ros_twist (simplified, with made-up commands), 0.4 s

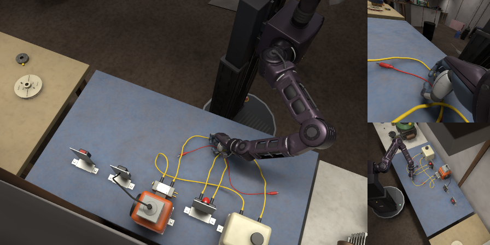R 68 -455 20, -26 -40 -88, -85 53 1, 8, tips 15 25 90, 15 54 92, 5 37 61, -8 34 54, -18 33 50. Base. Camera 252 -867 1197, -27 32 -91, 74 67 2

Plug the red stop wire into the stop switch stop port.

twist: {linear: {x: -0.003, y: -0.006, z: 0.046}, angular: {x: 0.02, y: -0.02, z: 0.02}}
gripper: {position: 0.008}
thumb: {thumb_x: 0.000, thumb_y: 0.000, thumb_z: 0.000}
index: {index_x: 0.000, index_y: 0.000, index_z: 0.000}
middle: {middle_x: 0.000, middle_y: 0.000, middle_z: 0.000}
ring: {ring_x: 0.000, ring_y: 0.000, ring_z: 0.004}
little: {little_x: 0.000, little_y: 0.000, little_z: 0.000}
cmd_vel: {linear: {x: 0.000, y: 0.000}, angular: {z: 0.000}}
